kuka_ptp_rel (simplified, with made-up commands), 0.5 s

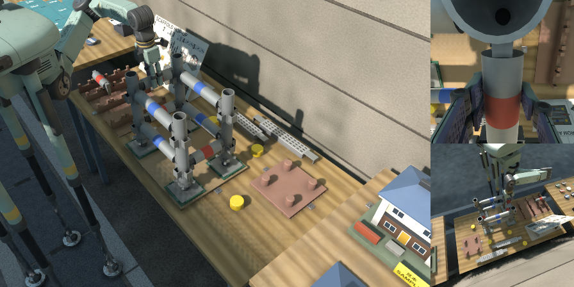R joints -22 111 65 122 62 98 -88, 482 -261 993, 5 -3 -100, 31 95 -2, 41. Torso joints 602. Base. Camera -365 -1079 1770, 61 39 -69, 54 -84 0

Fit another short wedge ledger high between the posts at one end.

PTP_REL {A1 -0.09, A2 -0.50, A3 1.14, A4 0.87, A5 0.92, A6 -0.93, A7 -0.30}
GRIP(56.4)
